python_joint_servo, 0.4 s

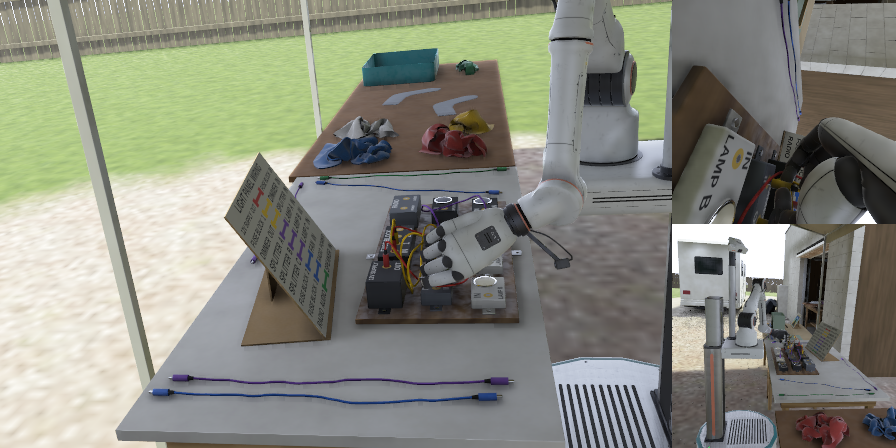R joints -71 39 124 91 -68 -68, 437 387 62, 69 -47 -54, 57 82 0, 0, tips 25 53 154, 26 80 156, 9 62 96, -13 57 86, -29 57 77. Torso joints 586. Base. Camera 318 1668 687, 21 -91 -36, -98 -18 -11
arm.servo_j([-1.242, 0.688, 2.157, 1.587, -1.188, -1.181])
arm.gripper.move(0.000)
arm.move_thumb(0.025, 0.053, 0.154)
arm.move_index(0.026, 0.080, 0.156)
arm.move_middle(0.009, 0.062, 0.096)
arm.move_ring(-0.013, 0.057, 0.086)
arm.move_little(-0.029, 0.057, 0.077)
torso.move(0.586)
base.move(0.000, 0.000, 0.000)

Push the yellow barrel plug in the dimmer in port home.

arm.servo_j([-1.245, 0.689, 2.162, 1.588, -1.190, -1.175])
arm.move_thumb(0.027, 0.069, 0.146)
arm.move_index(0.029, 0.064, 0.147)
arm.move_middle(0.009, 0.062, 0.091)
arm.move_ring(-0.014, 0.058, 0.082)
arm.move_little(-0.030, 0.058, 0.073)
